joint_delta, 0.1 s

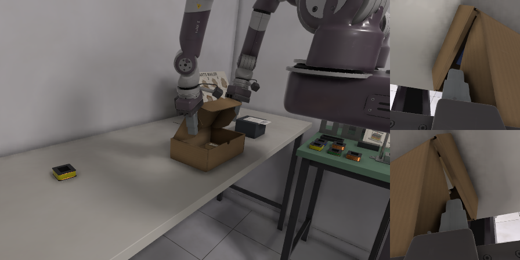R joints 10 60 -3 111 -133 -21 139, 434 -197 131, 1 27 -96, -26 -93 -26, 0. L joints -12 48 21 96 52 19 -24, 438 51 131, 1 -26 -97, 24 -94 26, 0. Torso joints 843. Base. Camera -34 665 379, 57 -76 -30, -78 -62 7

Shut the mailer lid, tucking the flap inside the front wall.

R494504529515560551438500 L485502537502545464463500 T499 B500500500
